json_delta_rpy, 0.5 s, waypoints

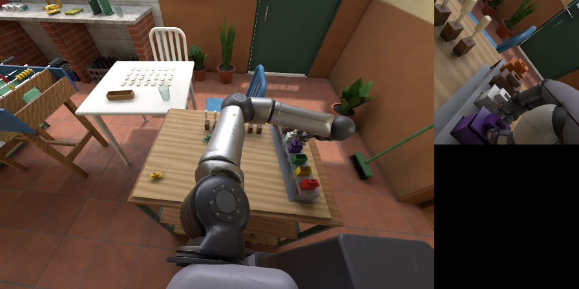R -242 -520 912, 1 -1 -100, 3 -100 1, 9, tips 12 28 104, 20 49 106, 5 50 105, -8 36 48. Base. Head -85 52. Camera 55 -78 1419, 5 -61 -79, -100 -9 0

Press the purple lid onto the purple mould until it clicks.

{"arm": {"position": {"x": 0.2, "y": 1.0, "z": -11.1}, "rotation": {"roll": -0.7, "pitch": -1.1, "yaw": -2.8}, "grip": 0.00, "thumb": {"thumb_x": 2.3, "thumb_y": 17.2, "thumb_z": -5.9}, "index": {"index_x": -2.1, "index_y": -10.5, "index_z": -4.1}, "middle": {"middle_x": -0.3, "middle_y": -6.7, "middle_z": -2.8}, "ring": {"ring_x": 0.0, "ring_y": -0.4, "ring_z": 0.3}}}
